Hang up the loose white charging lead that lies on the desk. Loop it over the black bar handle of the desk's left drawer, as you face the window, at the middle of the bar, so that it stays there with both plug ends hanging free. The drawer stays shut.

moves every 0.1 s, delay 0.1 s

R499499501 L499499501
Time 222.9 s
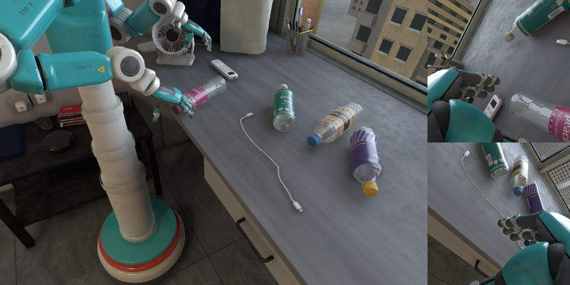C542 R476595374500600500594500535064t510492581i514569582m503570583r492570580l481569568e416546340 L487588443500600500406500466063t510508581i514431582m503430583r492430580l481431568e430577462

Rm500499500
Ri499500500m500487499r500493501l500499501
Ri497500500m500471490r500472496l501484505
Ri496500500m501463475r501461481l504464497 L498500500
Rm501473471r502466465l505459479
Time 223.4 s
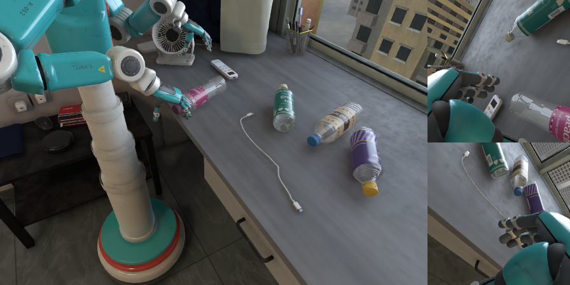C542 R477595374500600500594500535057t510492581i512569582m502548578r492552580l482559571e416546340 L487588443500600500406500466063t510508581i514431582m503430583r492430580l481431568e430577462

Rr501483468l503474470
Rr501496481l501492476
Rm501499495r500500494l500500488
Rt500501500i500499500
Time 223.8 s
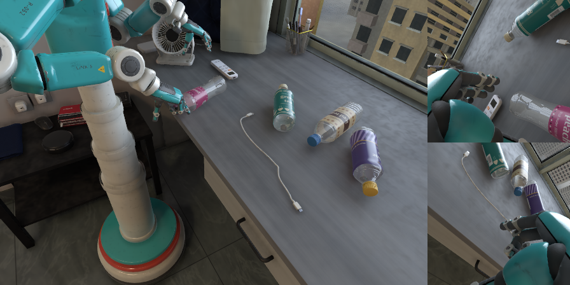C542 R476595374500600500594500535047t510492581i510569582m504529552r493526544l486525542e416546340 L487588443500600500406500466063t510508581i514431582m503430583r492430580l481431568e430577462

R504500500t500514501i500488501 L500495502501500498500
R512500500500501500500t500514501i500486501m500500499e509512502 L502488503502500496500
R525499500500503500500t500513500i500487500l500501499e520519502 L505481504503500495500
R537499500500504500500t500509500i500489500 L506475504504500493500
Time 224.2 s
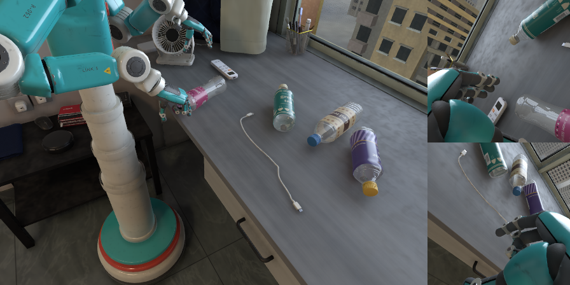C542 R480595374500600500594500533029t510504582i510557583m504529549r493526544l486525540e418548340 L488585444503600502406504466063t510508581i514431582m503430583r492430580l481431568e430576462

R545499499500504500500t500508500i500490500 L507472505504500492500
R549499499500504499500t500508500i500495500 L508471505504500492500
R550496499500504499500t500502500 L507471505504500492500
R549493499500505500500t501512497i502483495m500500499r500500499 L506472506505500492500
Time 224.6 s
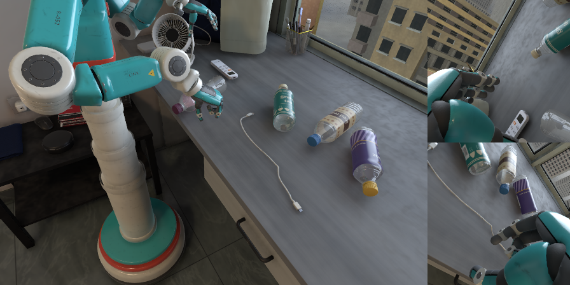C542 R500595373500600500596500528015t510513582i510548583m504529549r493526544l486526539e435554340 L492573446514599508407516466063t510508581i514431582m503430583r492430580l481431568e436574463

R548488499500505500500t500503500i500498500m499500500 L505477505504500493500
R548483499500504499500t502519494i503483494m500500499l501500499 L503483503502500495500
R546478499500503499500t499497501i499507502m500500501l501500500 L501490502501500497500
R544473499500502499500r500500501 L499496501501500498500
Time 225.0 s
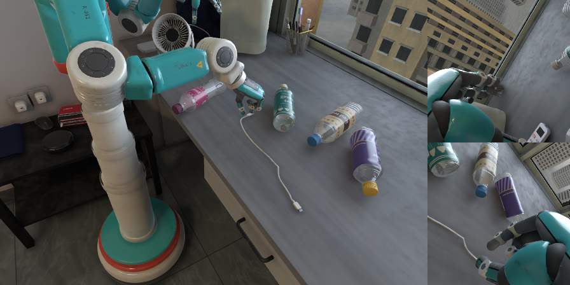C542 R524589372499600500598501521000t511526580i512535580m504529548r493526543l486526539e459553344 L495564447523596513409526467063t510508581i514431582m503430583r492430580l481431568e441571463

R540471500500502499500 L498499501
R536472500500502499500
R527477500
R517484500
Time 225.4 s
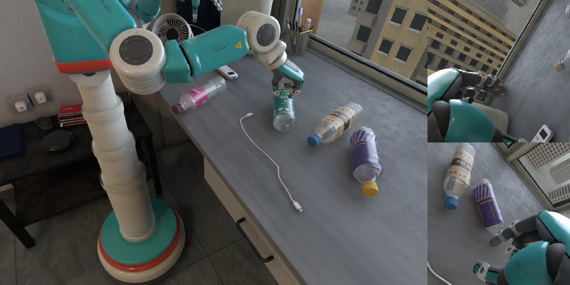C542 R539579372499600500598501518010t510517582i510545583m504529550r493526544l486526539e469552351 L495564447524596514409527468063t510508581i514431582m503430583r492430580l481431568e441571464

R508491501
R502495501
hold
hold
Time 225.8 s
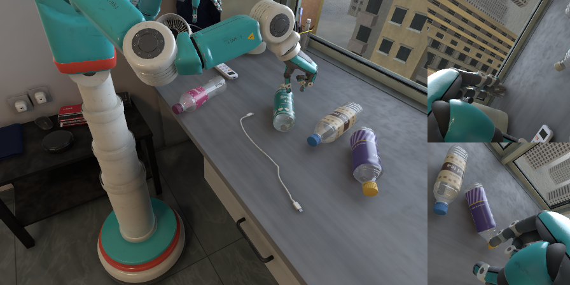C542 R542576372500600500598500519011t510516582i510545583m504529550r493526544l486526539e474550354 L495564447524596514409527468063t510508581i514431582m503430583r492430580l481431568e441571463

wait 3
R496499501 L498499501
hold
R497498501 L498499501
R498498501500501500500
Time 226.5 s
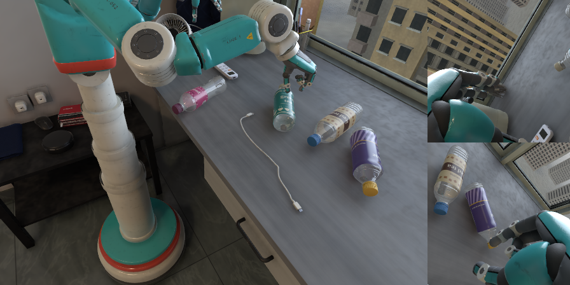C542 R542576372500600500598500519011t510516582i510545583m504529550r493526544l486526539e474550354 L495564447524596514409527467063t510508581i514431582m503430583r492430580l481431568e441571464

R498499501
hold
R498502501e502504502 L498502501e501503499
R498507500e502509503 L498507501e500509496
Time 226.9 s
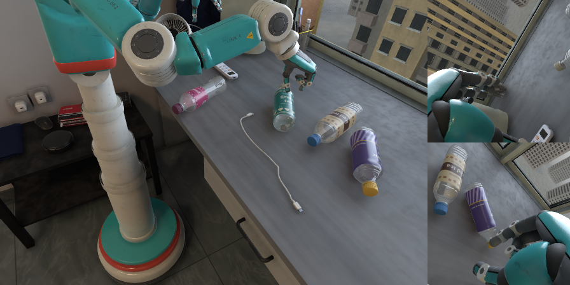C542 R542576372500600500598500518011t510516582i510545583m504529550r493526544l486526539e474550354 L495564448524596514409527467063t510508581i514431582m503430583r492430580l481431568e441571464

R498513500e502515503 L498513501e499516493
R498518501e502520502 L499518500e499521492
R498522501e502523502 L499523500e498524492
R498525500e501524502 L499526501e496525493
